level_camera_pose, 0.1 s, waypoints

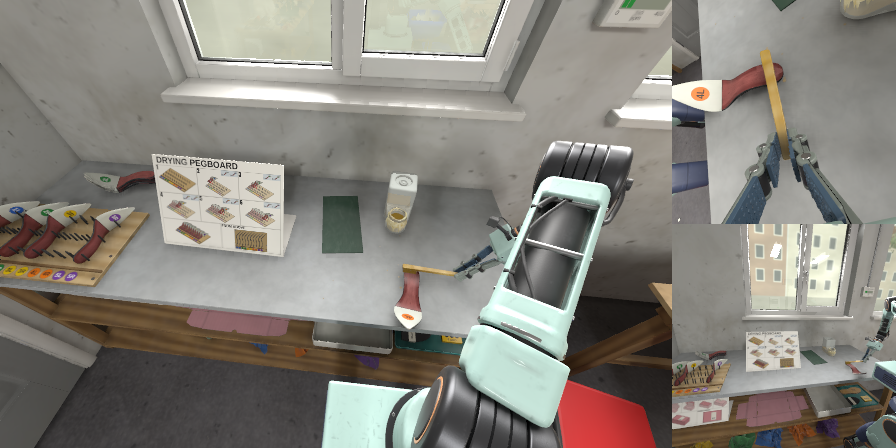R 378 717 434, -59 81 -6, 19 21 96, 13. Base. Head 6 49. Camera 762, 0 75 66, 100 0 0
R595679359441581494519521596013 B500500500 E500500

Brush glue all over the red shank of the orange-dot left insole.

R591680360441581494519521596010 B500499500 E499500
